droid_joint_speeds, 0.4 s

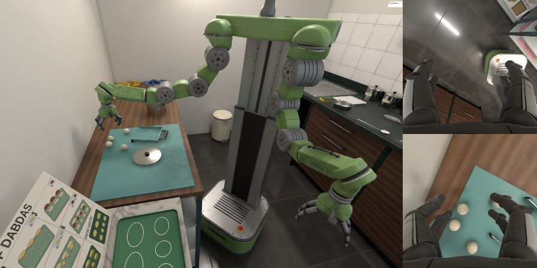R joints 48 32 33 34 131 106 -71, 442 -695 106, -7 -32 -95, -98 19 1, 83, tips 19 -53 147, 18 46 147, -18 46 147, -18 -46 147. L joints 44 -21 58 76 61 -149 107, 344 453 83, 0 0 -100, 0 -100 0, 126, tips 18 74 147, 18 -74 147, -18 -74 147, -18 74 147. Torso joints 711. Base. Camera 926 346 708, -68 -50 -54, -61 79 3

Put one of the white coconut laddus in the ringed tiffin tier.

[-0.08, 0.11, -0.17, -0.06, 0.06, -0.20, 0.09, 0.32, 0.000, 0.005, 0.000, 0.000, 0.005, 0.000, 0.000, 0.004, 0.000, 0.000, -0.004, 0.000, 0.00, 0.00, 0.00, 0.00, 0.00, 0.00, 0.00, 0.00, 0.000, 0.000, 0.000, 0.000, 0.000, 0.000, 0.000, 0.000, 0.000, 0.000, 0.000, 0.000, 0.000, 0.000, 0.000, 0.000]
